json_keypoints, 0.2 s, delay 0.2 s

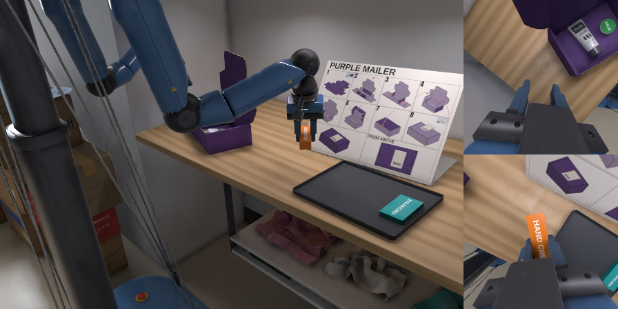R 472 -352 121, 21 15 -97, 61 -79 1, 30. L 520 287 161, 31 -26 -92, -88 -45 -17, 44. Base. Camera -332 -992 559, 58 70 -43, 74 -67 -9
{"right": {"points": [447.1, -370.6, 237.4, 456.5, -332.3, 121.3, 487.3, -372.2, 121.6]}, "left": {"points": [483.4, 317.9, 270.9, 492.1, 272.7, 155.6, 548.0, 301.4, 166.2]}, "base": [0.0, 0.0, 0.000]}

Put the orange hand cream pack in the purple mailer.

{"right": {"points": [416.2, -235.6, 238.0, 442.7, -209.6, 122.1, 450.9, -249.3, 122.2]}, "left": {"points": [483.4, 318.0, 270.8, 492.2, 272.7, 155.5, 548.2, 301.5, 166.1]}, "base": [0.0, -0.2, 0.000]}
